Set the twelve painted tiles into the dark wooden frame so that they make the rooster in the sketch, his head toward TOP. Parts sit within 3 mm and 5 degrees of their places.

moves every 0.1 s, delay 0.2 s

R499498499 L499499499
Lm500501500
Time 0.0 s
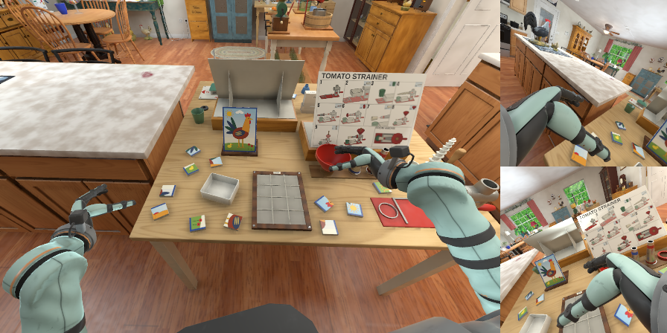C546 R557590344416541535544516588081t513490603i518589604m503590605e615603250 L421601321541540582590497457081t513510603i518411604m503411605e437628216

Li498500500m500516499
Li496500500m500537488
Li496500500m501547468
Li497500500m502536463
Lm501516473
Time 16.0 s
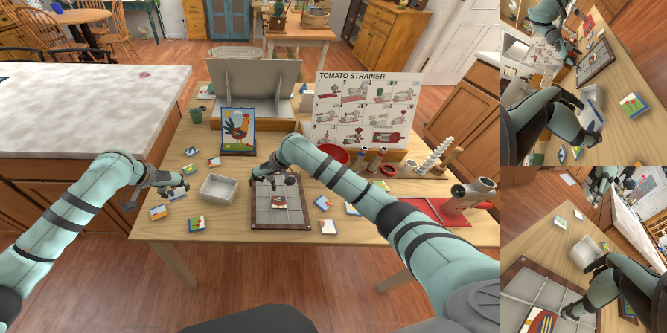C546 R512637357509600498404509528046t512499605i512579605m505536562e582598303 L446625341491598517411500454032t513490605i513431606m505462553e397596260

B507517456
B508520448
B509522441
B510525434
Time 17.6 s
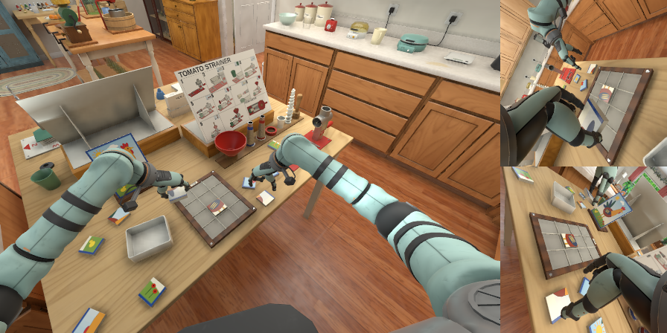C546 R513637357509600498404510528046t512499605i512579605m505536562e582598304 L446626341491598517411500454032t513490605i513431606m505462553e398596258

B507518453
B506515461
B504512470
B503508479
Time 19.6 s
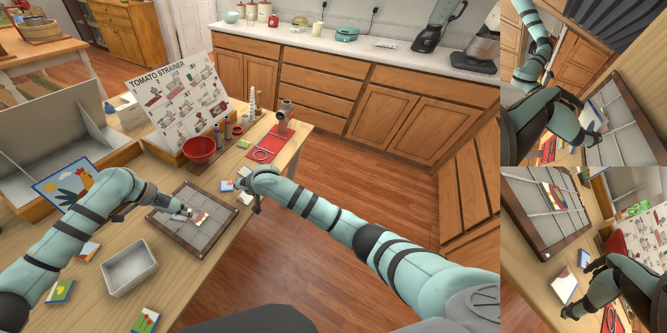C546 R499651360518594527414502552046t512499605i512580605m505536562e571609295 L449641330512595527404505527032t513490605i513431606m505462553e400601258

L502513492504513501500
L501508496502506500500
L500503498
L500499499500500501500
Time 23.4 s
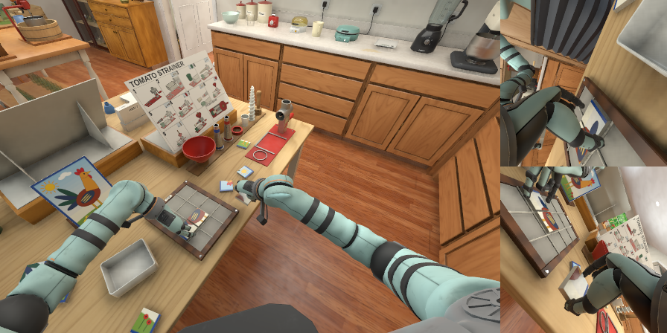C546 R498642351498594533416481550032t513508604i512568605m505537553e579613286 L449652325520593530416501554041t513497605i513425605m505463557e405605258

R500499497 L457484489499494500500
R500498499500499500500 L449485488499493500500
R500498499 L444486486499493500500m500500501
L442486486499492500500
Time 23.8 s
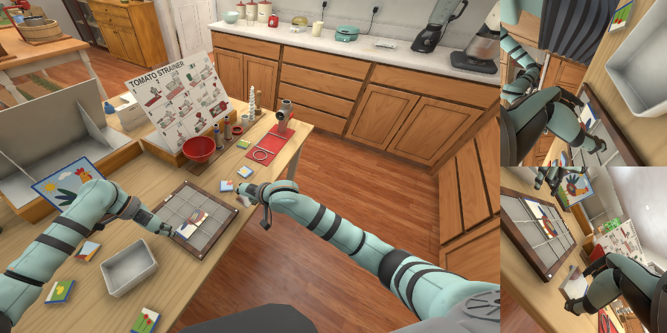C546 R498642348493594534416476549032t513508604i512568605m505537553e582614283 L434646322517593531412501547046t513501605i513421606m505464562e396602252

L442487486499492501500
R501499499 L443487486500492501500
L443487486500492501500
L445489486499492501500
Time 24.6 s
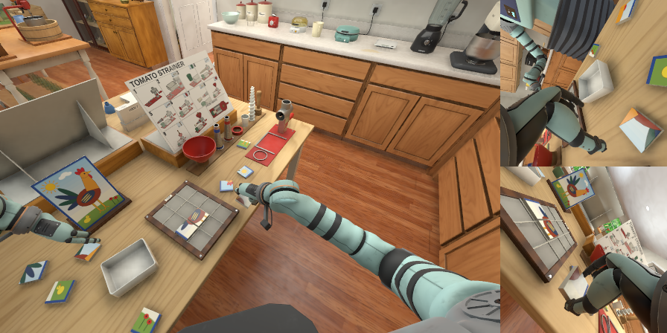C546 R498642348492594534416476549032t513508604i512568605m505537553e583614283 L384637310509594533403500525047t513501605i513421606m505463562e378588236

L494530498500499501500
L499523499
L502512500
L502505500
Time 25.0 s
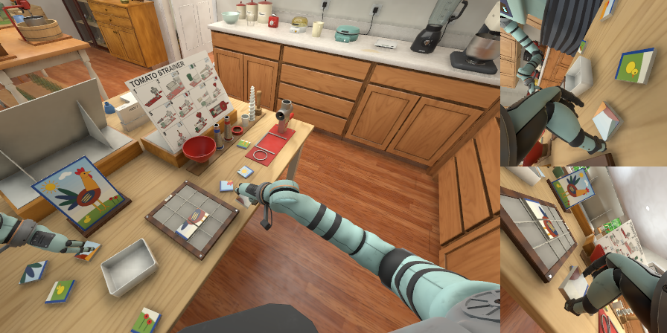C546 R498642348492594534416476549032t513508604i512568605m505537553e583614283 L377649308508594533403501522047t513501605i513421606m505463562e380591237

hold
L501498499
hold
hold
L502500499
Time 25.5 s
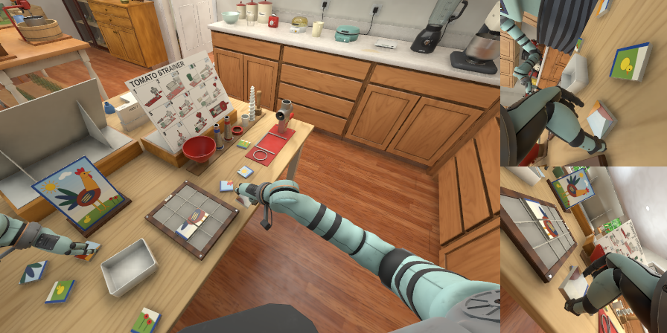C546 R498642348492594534416476549032t513508604i512568605m505537553e583614283 L378652309508594533403500522047t513501605i513421606m505463562e382593238

L502502499
L501504500
L501506500499500500500t500498500i500502500
L502508499t500492500i500507500
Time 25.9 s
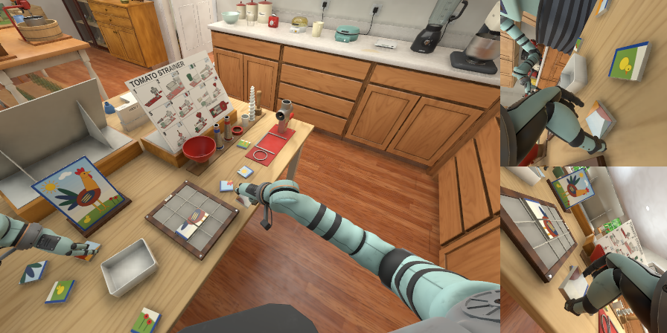C546 R498642348492594534416476549032t513508604i512568605m505537553e583614283 L378653309507594533403500522047t513501605i513421606m505463562e382593239

L502507499t500488500i500511500
L501504499t500489500i500511500
L501502499t500499500i500501500
L501501499t500496500i500505500m500500498
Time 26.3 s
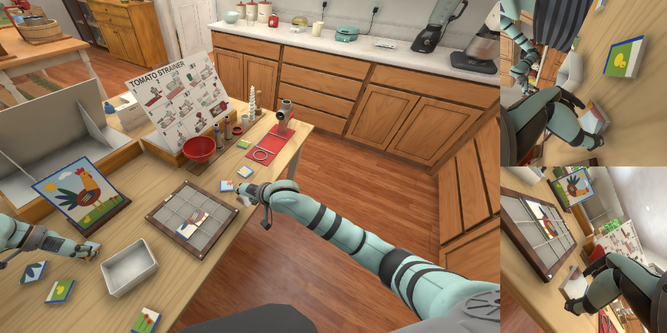C546 R498642348492594534416476549032t513508604i512568605m505537553e583614283 L378657309508594533403500522034t513493605i513429606m505463562e383594240

Lt501491499i501509499m500500497
hold
Lt501489499i501511499m500500497
L501497499t501488499i501512499m500500497
L501495499
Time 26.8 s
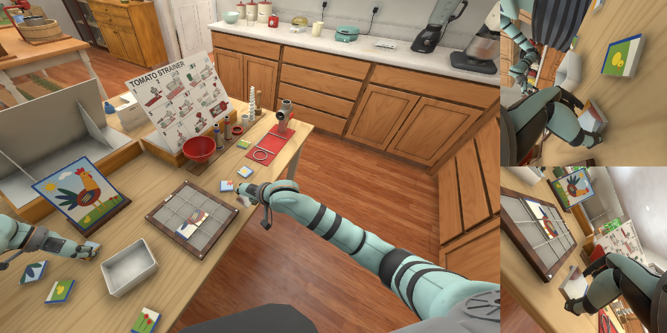C546 R498642348492594534416476549032t513508604i512568605m505537553e583614283 L378658309508594533403500522031t513491604i513431605m505463560e384595241

L501490499m500500497
L501480499
L502470500500499500500
L507464503500497500500m500500498
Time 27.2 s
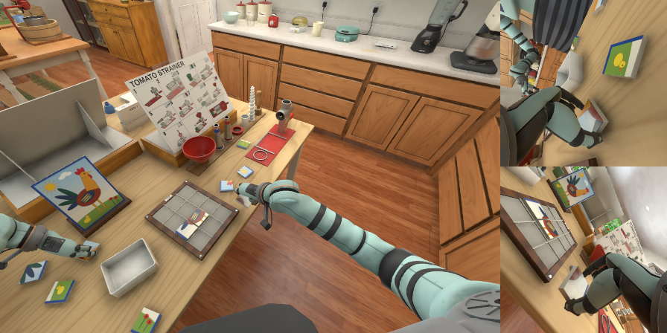C546 R498642348492594534416476549032t513508604i512568605m505537553e583614283 L378656309507594533403500522031t513491604i513431605m505463557e383594240

L514463506499494500500
L526470512498488499500
L537480518497482499500m500499499
L547489523497477499500
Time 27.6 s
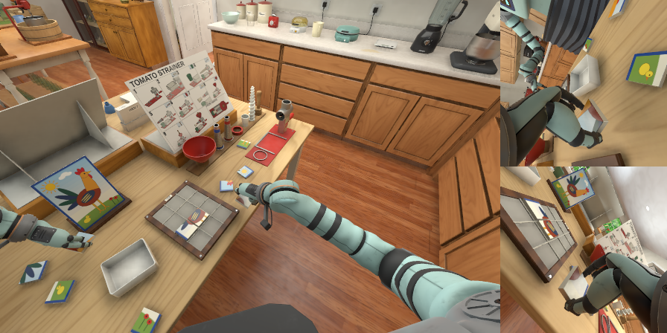C546 R498642348492594534416476549032t513508604i512568605m505537553e583614283 L381642310505595532401499517031t513491604i513431605m505463554e379590235

L553495527498473499500
L555497528499472500500e514517507
L556498528500472500500
L556498528501472500500
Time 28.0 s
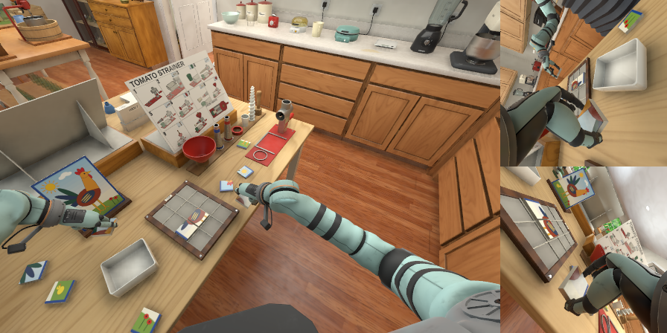C546 R498642348492594534416476549032t513508604i512568605m505537553e583614283 L399637320495596528401500484032t513491604i513431605m505462553e380592235

L556498528502472501500e525519523
L556498528503473502500e533523527
L555499527504473502500e541524529
Rt499512499 L549506524504476502500e545523525
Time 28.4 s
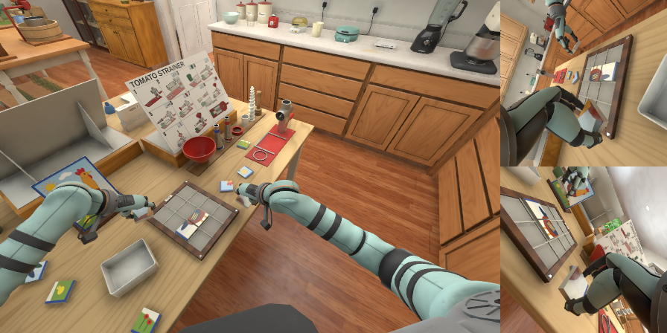C546 R498642348492594534416476549032t513508604i512568605m505537553e582614283 L422637333483596522417498445032t513491604i513431605m505462553e388600243

L540513519504481502500
L528519512503487502500
L516521506502492501500
L507518502
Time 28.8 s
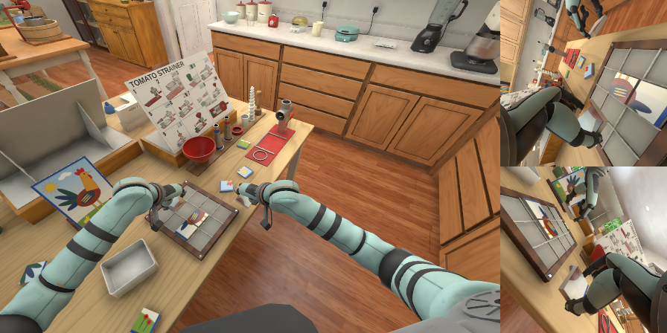C546 R498642348492594534416476549032t512508604i512568605m505537553e582614283 L442641343473595519441499419032t513491604i513431605m505462553e406609253

L502512500
L500505499
hold
hold
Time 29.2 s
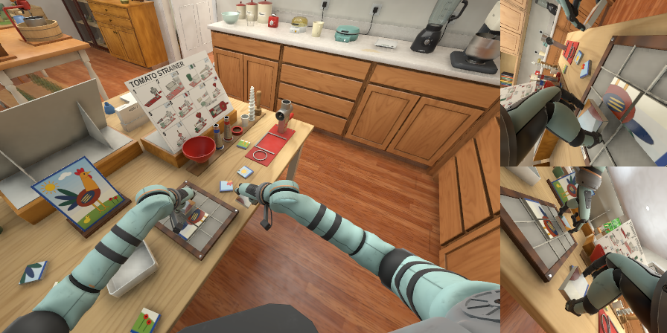C546 R498642348492594534416476549032t511508604i512568605m505537553e582614283 L446648345472594518447500415032t513491604i513431605m505462553e412612253

hold
L500500499
Rt501511499 L500502499
L500504499
L499506499
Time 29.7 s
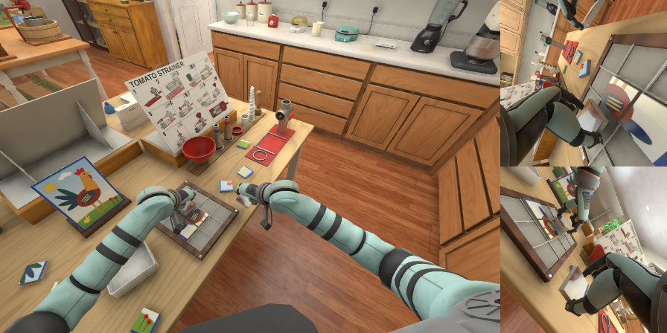C546 R498642348492594534416476549032t511508604i512568605m505537553e582614283 L446649345471594518447500415032t513491604i513431605m505462553e412612253

L499507499501500500500
Rt502512499 L500506499
L500505499
L500504499
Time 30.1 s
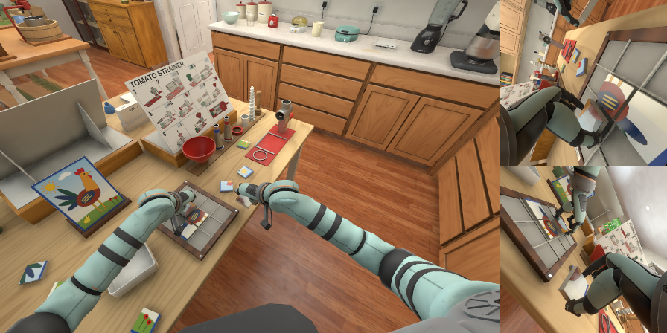C546 R498642348492594534416476549032t511508604i512567605m505537553e582614283 L446652345471594519447501415032t513491604i513431605m505462553e412613253

L500502499
L500500499
hold
hold
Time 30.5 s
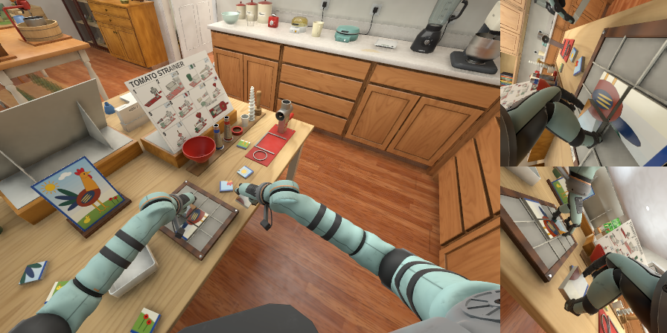C546 R498642348492594534416476549032t513508604i512567605m505537553e582614283 L446655345471594519447501415032t513491604i513431605m505462553e413613252

Lt500494500i500506500
Lt500501500i500501500
Li500499500
Lt500502500i500498500
Lt500502500i500498500
Lt500503500i500497500
Lt500504500i500495500m500501503
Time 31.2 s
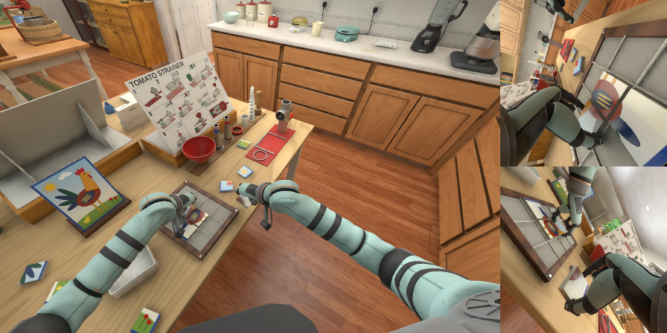C546 R498642348492594534416476549032t513508604i512567605m505537553e582614283 L446655345471594519447501415035t513493604i513429605m505462553e413613252

Li500496500m500501506
Lm500501506
Lm500500505
Lm500500504
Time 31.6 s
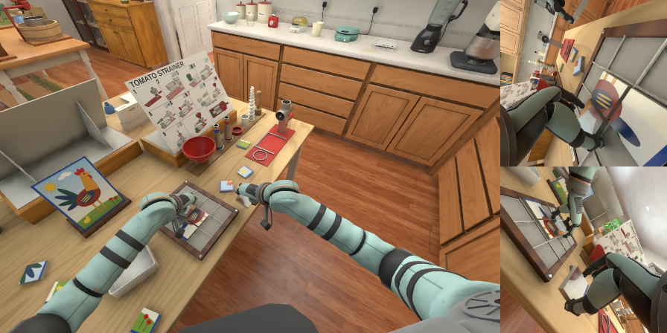C546 R498642348492594534416476549032t513508604i512567605m505537553e582614283 L446655345471594519447501415040t513497604i513425605m505463557e413613252

hold
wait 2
L500497499
L500494499
L497489496500499500500t500504500i500496500
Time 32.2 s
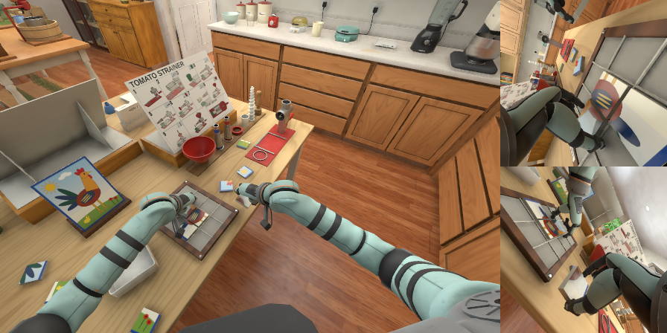C546 R498642348492594534416476549032t513508604i512567605m505537553e582614283 L446655345471594519447501415041t513497604i513424605m505464562e413613252

L492485491500498500500
L483482484500496499500t500503500
Rt499512499 L473479476500493499500
L466479469499491499500
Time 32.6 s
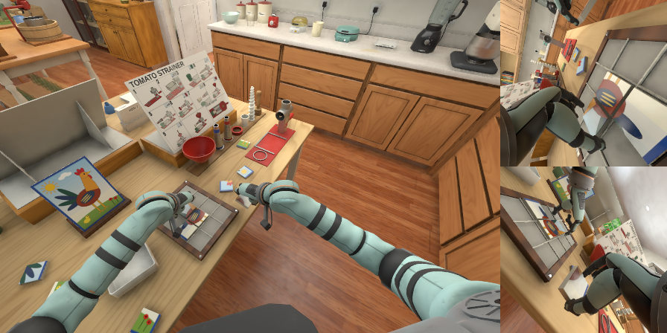C546 R498642348492594534416476549032t513508604i512567605m505537553e582614283 L444651344471594519448501415045t513500604i512421605m505464562e411613251

L460481465499490499500
L458482463499489499500
L458482462499488499500
Rt501512499 L457485462499488500500
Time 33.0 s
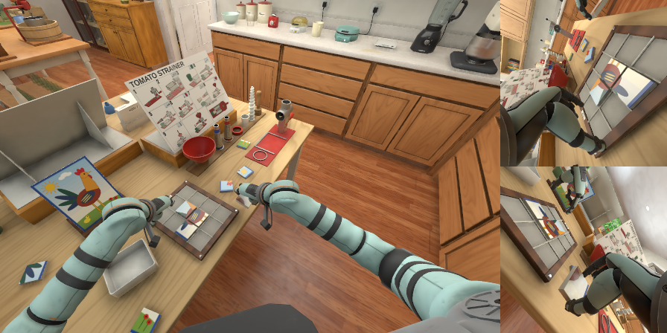C546 R498642348492594534416476549032t511508604i512567605m505537553e582614283 L430643331471595515459502409047t513501604i512421605m505464562e402613239

L457490462499489500500
L458498462499489500500
L458506462499488500500
L457511462499488501500
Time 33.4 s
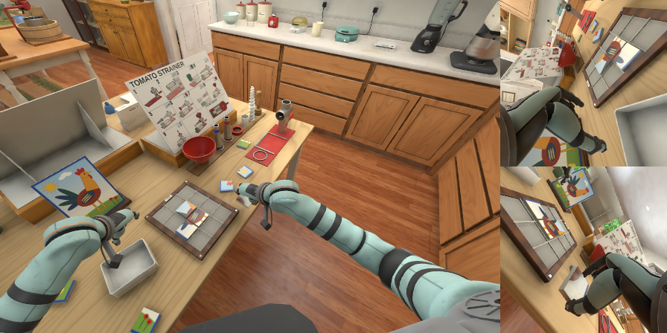C546 R498642348492594534416476549032t511508604i512568605m505537553e582614283 L412637315470595509475501403047t513501604i512421605m505464562e393610221

L457514462499488501500
L459516463499489501500
L460517464500489501500
L465516468500490501500
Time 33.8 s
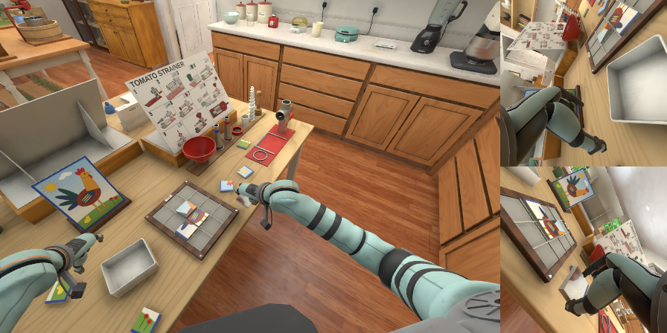C546 R498642349492594534416476549032t512508604i512568605m505537553e582614284 L393641298469595503492500400047t513501604i512421605m505464562e390605202

Rt502512499i501488498 L473514474500492501500
L482512483500495501500
L491508491
L497504496
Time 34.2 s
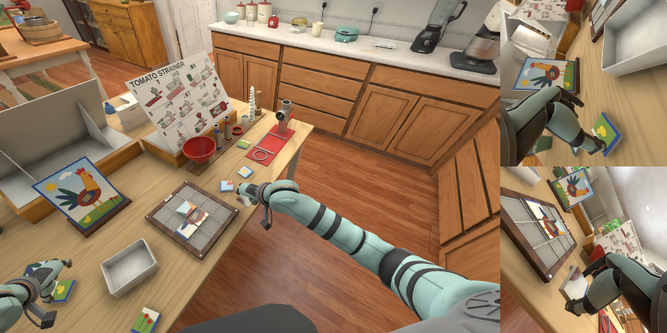C546 R498642349492594534416476549032t512508604i512567605m505537553e582614284 L378649284469595498507500400047t513501604i512421605m505464562e391601189

hold
hold
L502498500500499500500
hold
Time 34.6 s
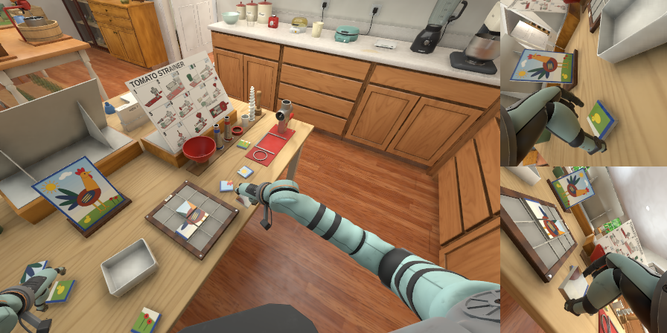C546 R498642349492594534416476549032t513508604i512567605m505537553e582614284 L375652282468595498508500400047t513501604i512421605m505464562e392601187

L501498499
L500499499
L501500500
L501503500
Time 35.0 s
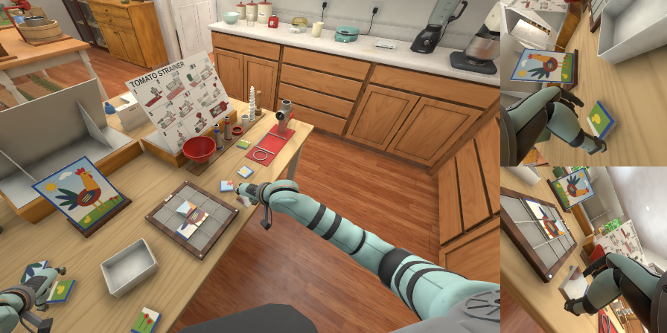C546 R498642349492594534416476549032t513508604i512567605m505537553e582614284 L375652282468595497509500400047t513501604i512421605m505464562e392601187

L501506500
L501507500t500494500i500505500
L501508499t500489500i500511500
L501507499t500488500i500511500
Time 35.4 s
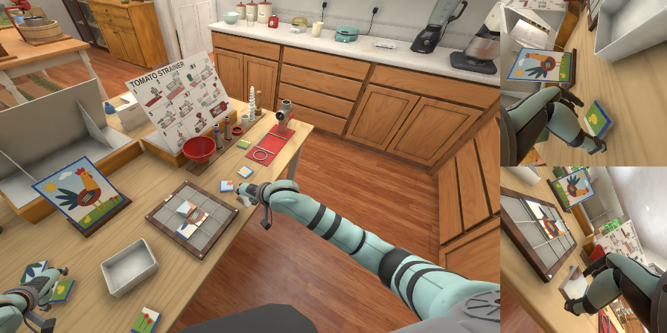C546 R498642349492594534416476549032t513508604i512567605m505537553e582614284 L375655282468595497509500400047t513501604i512421605m505464562e393602188

L501504500t500499500i500501500
Lt500496500i500503500m500500499
Lt501492500i501508500m500500497
Rt499512500 Lt501489499i501511499
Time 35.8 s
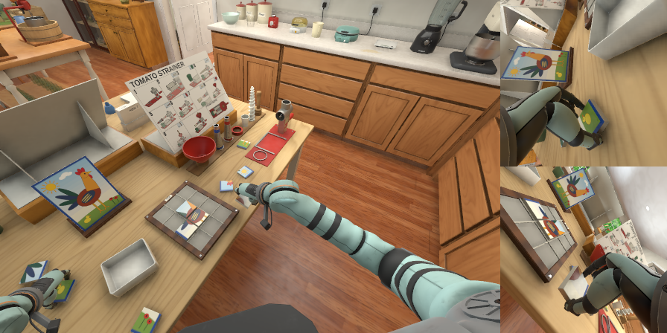C546 R498642349492594534416476549032t513508604i512567605m505537553e582614284 L375658282468595497509500400035t512493605i512429606m505464562e394603188

Li501509499m500500497
Lt501488499i501511499m500500497
L501497499
Rt501513499 L501494499m500500497
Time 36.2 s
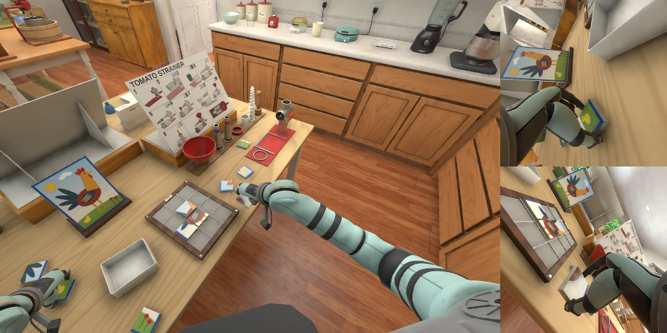C546 R498642349492594534416476549032t512507605i512567605m505537553e582614284 L375658282468595497509500400031t513491604i513431605m505463559e394603188

L504487500499501500500
L509479502499502500500
L516471505500503500500t500489499m500500498e496497502
L524464509501505500500
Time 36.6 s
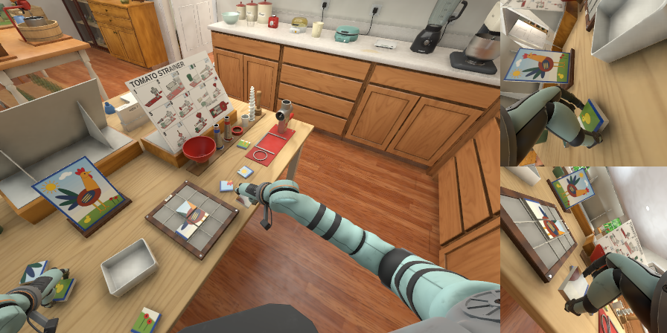C546 R498642349492594534416476549032t512508605i512567605m505537553e582614284 L376654283468595497508499400031t513491605i513431605m505463556e393602188

L531460512500507499500
L536458514500508499500m500499499
L540462515500508499500
L544470516500509499500
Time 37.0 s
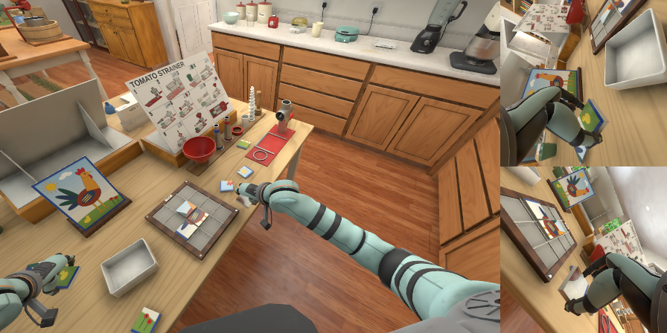C546 R498642349492594534416476549032t512508605i512567605m505537553e582614284 L387639287469595500500500400031t513491605i513431605m505463554e390601191

L548479518500510499500
L552488520500511499500
L555494521500512499500e513520541
L555497521500512499500
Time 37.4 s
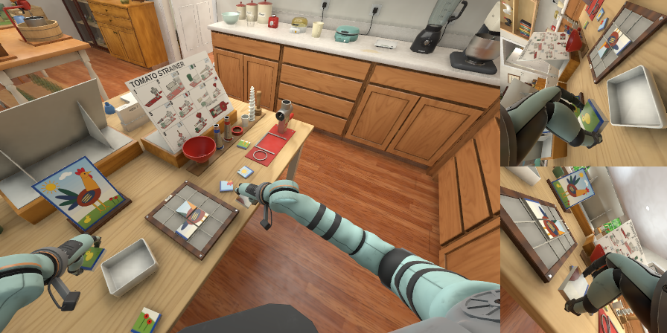C546 R498642349492594534416476549032t512508605i512567605m505537553e582614284 L407628295469595504486500401032t513491605i513431605m505462553e387603203

L555499520501512500500
L554502520501512500500
L552508519500511500500
L549516518500511499500
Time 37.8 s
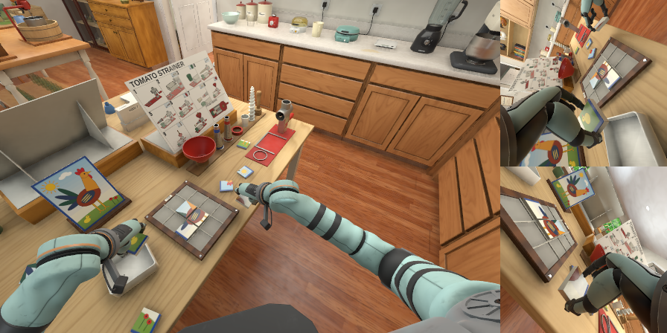C546 R498642348492594534416476549032t512508605i512567605m505537553e582614283 L430628305470595510468500405032t513491605i513431605m505462553e394611221

L546523517501510499500
Rt502512499 L543530515501509500500
L537531513501508500500
L528528510501507500500
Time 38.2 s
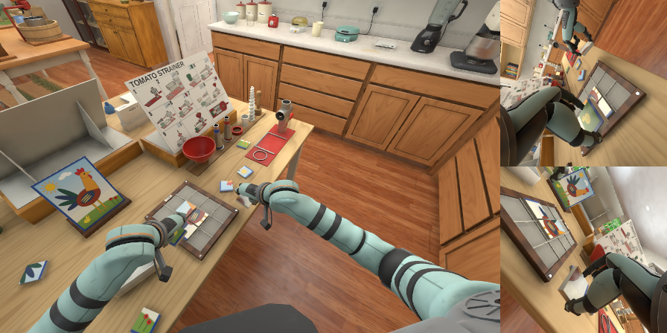C546 R498642348492594534416476549032t512508605i512567605m505537553e582614283 L451636313472595514454500411032t513491605i513431605m505462553e405616234

L518521506
L509514502501502499500
L503507500
hold
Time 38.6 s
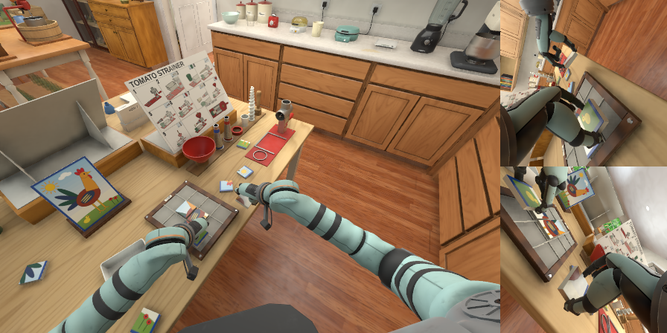C546 R498642348492594534416476549032t513507605i512567605m505537553e582614283 L462648318472595517447500415032t513491605i513431605m505462553e412619238

hold
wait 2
L500500499
L500502499499500500500
L499504500
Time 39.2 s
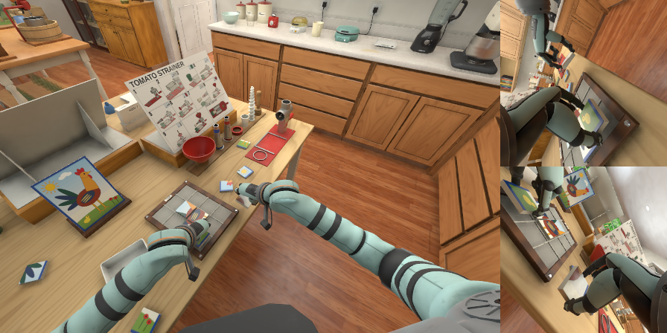C546 R498642348492594534416476549032t513507605i512567605m505537553e582614283 L463649318473595518447501415032t513491605i513431605m505462553e412619238

L499505500
L499506499
L500506499
L500505499
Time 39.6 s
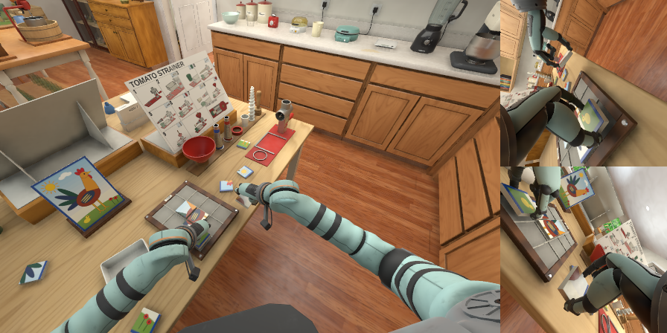C546 R498642348492594534416476549032t513507605i512567605m505537553e582614283 L462651318473595517447500415032t513491605i513431605m505462553e412619238

L500504499
Rt499512499 L500502499
L500500499
hold
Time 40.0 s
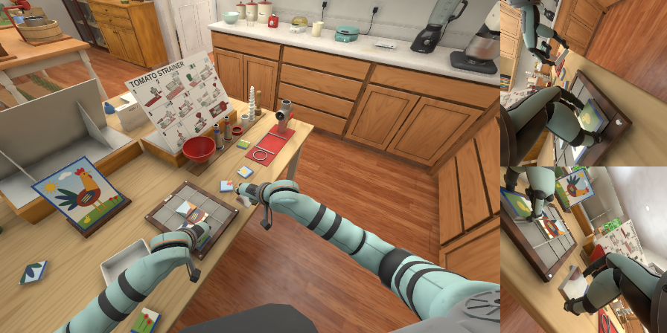C546 R498642348492594534416476549032t513507605i512567605m505537553e582614283 L462654318473595517447500415032t513491605i513431605m505462553e412619237

hold
Lt501494500i500506500
Lt501500500i500501500
L500500500500500500500t500501500i500499500
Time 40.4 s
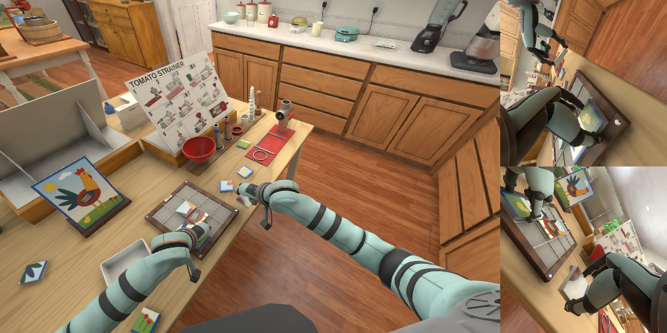C546 R498642348492594534416476549032t512507605i512567605m505537553e582614283 L462654318473595517447500415032t512491604i513431605m505462553e412619238

Lt500502500i500499500
Lt500502500i500498500
Lt500503500i500497500
Lt500506500i500495500m500501503
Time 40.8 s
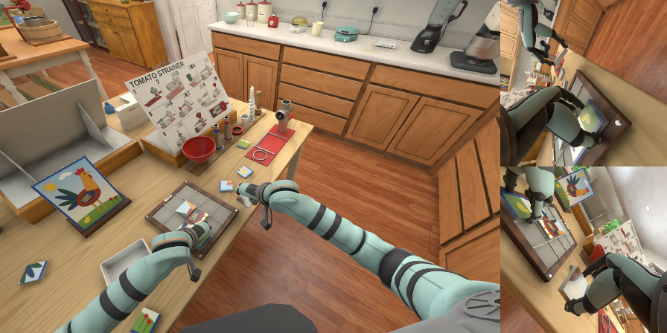C546 R498642348492594534416476549032t512507605i512567605m505537553e582614283 L462655318473595517447499415034t512492604i513429606m505462553e412619238

Lt501506500m500500505
Rt501512499 Lt501506500i500498500m500500505
Lm500500505
Lt502503500m500500504
